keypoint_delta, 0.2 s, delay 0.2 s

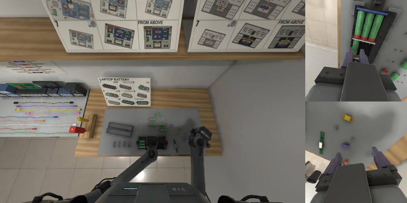R 314 861 42, 0 100 0, 70 0 71, 94. L -4 894 -36, 0 99 -17, 0 17 99, 22. Base. Head 0 69. Camera 948, 0 93 36, 100 0 0

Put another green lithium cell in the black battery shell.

R500500500 L498485587500499519500505518 B500500500 E500500
